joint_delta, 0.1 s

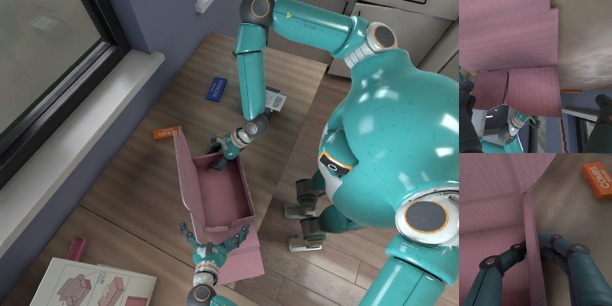R joints 118 38 -125 119 -146 54 42, 502 -55 25, 65 13 -75, 11 -99 -7, 11, tips 0 -14 145, 12 13 146, -12 15 146. L joints 59 66 -57 85 -42 62 3, 481 170 45, -6 -84 -54, 100 -9 1, 126, tips 0 97 130, 12 -95 133, -12 -97 132. Torso joints 471. Base. Camera 406 337 824, 3 -47 -88, -100 1 -4

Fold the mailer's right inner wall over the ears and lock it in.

R499499505496510500482512t500492500i500508500m500507500 L499498499497500501498500t500500500i500499499m500500500 B500500500
